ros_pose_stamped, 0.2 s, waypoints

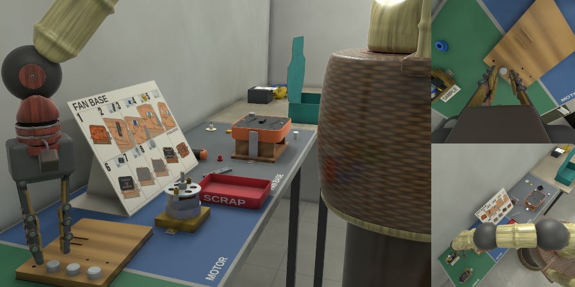R 469 579 63, 0 1 -100, -47 -89 -1, 30. Base. Camera -88 995 414, 49 -83 -27, -86 -51 0
pose: {position: {x: 0.4692, y: 0.5789, z: 0.0632}, orientation: {x: -0.971, y: 0.240, z: 0.001, w: 0.003}}
gripper: {position: 0.0300}
base: {forward: 0.0000, left: 0.0000, turn_left: 0.000}

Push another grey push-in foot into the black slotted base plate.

pose: {position: {x: 0.4686, y: 0.5790, z: 0.0490}, orientation: {x: -0.971, y: 0.240, z: 0.001, w: 0.003}}
